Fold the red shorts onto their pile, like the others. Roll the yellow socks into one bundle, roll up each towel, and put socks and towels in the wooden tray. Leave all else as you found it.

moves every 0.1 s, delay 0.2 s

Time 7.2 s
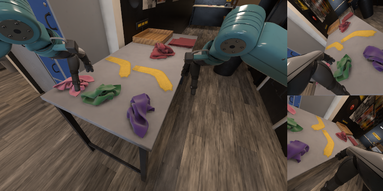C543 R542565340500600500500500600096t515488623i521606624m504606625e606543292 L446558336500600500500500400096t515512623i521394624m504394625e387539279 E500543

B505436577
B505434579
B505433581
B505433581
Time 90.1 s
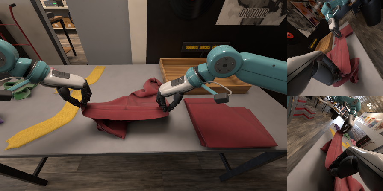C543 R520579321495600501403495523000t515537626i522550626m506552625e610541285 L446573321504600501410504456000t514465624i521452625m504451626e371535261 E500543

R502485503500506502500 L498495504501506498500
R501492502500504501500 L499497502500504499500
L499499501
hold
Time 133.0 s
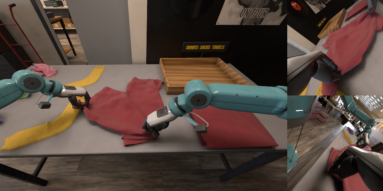C543 R511604308500600499400500501000t504549620i520539621m504566624e604549290 L428602342500600500429500429000t514462624i521448626m504447625e374557264 E500543

L511473512503499497500
L512475514504499496500
L513477516505499496500
L514479518505499495500
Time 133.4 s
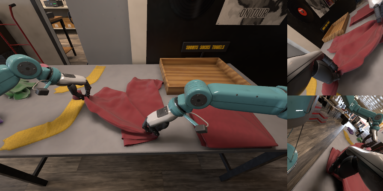C543 R511604308500600499400500501000t504549620i520539621m504566624e604549290 L432589347503600504430505429000t514462624i521448626m504447625e376554268 E500543

L515481519506499495500
L516483521507498494500
L515484521507498494500e509498512
L513488517505498495500e507498509
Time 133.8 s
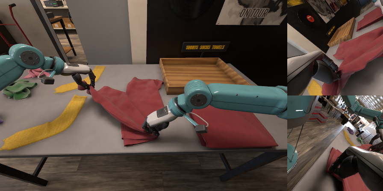C543 R511604308500600499400500501000t504549620i520539621m504566624e604549290 L440580357512598513433517428000t514462624i521447626m504447625e381554275 E500543

L509493512504499496500
L504497506
L502499502
hold
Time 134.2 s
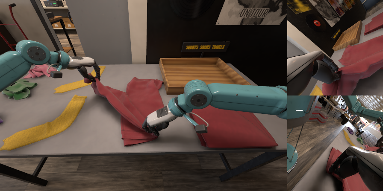C543 R511604308500600499400500501000t504549620i520539621m504566624e604549289 L444576362517597519435525428000t514462624i521447626m504447625e383554278 E500543

hold
hold
L499500500
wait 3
L504495504501499499500
L510490509502499498500
L517486514503500497500
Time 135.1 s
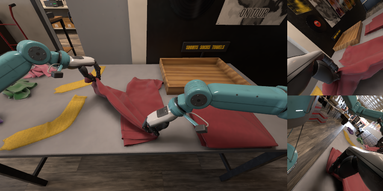C543 R511604308500600499400500501000t504549620i520539621m504566624e604549290 L444576362517597519435526428000t514462624i521447626m504447625e384554278 E500543

L521483517505500497500
L523483518505499496500
L525484519505498495500
L526486519506499495500
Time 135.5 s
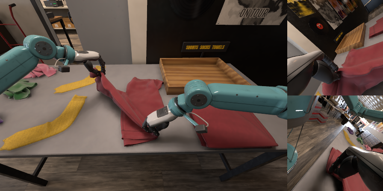C543 R511604308500600499400500501000t504549620i520539621m504566624e604549289 L451570368521595523437531429000t514462624i521447626m504447625e388553283 E500543

L527488518506499496500
L528490517506499496500
L530492517506499495500
L531496516506498495500e520501512
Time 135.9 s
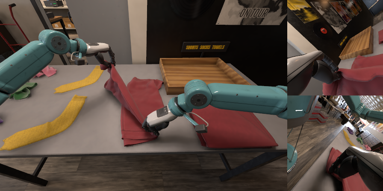C543 R511604309499600499400499501000t504549620i520539621m504566624e604549290 L464564377527591531440541431000t513462624i521448626m504447626e398553291 E500543

L532499514506498495500e519502510
L532502512506499496500
L532508511506499496500t506467484
L531512510506499496500
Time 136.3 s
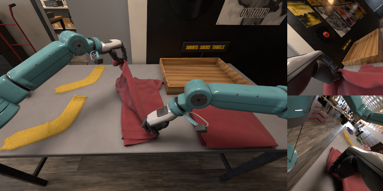C543 R511604309499600499400499502000t504549620i520539621m504565624e604549289 L476562383532587538444550434000t513462624i521448626m504446626e405554295 E500543

L531514508505499496500
L531516507505499496500
L530518507505499496500
L529521507504498496500
